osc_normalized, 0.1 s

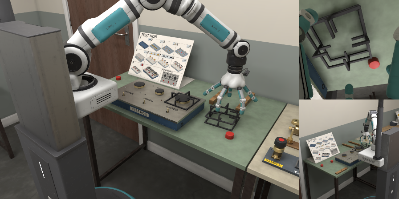R 533 -428 103, 0 1 -100, -92 -40 0, 148, tips 0 -82 147, 109 -35 133, 48 66 147, -48 66 146, -112 -37 129. Base. Camera -418 -760 632, 68 57 -47, 63 -77 -3

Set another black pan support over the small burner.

[0.001, -0.003, -0.004, 0.000, 0.000, 0.000, -0.87, 0.000, 0.000, 0.000, 0.000, 0.000, 0.000, 0.000, 0.000, 0.000, 0.000, 0.000, 0.000, 0.000, 0.000, 0.000, 0.000, 0.000, 0.000]
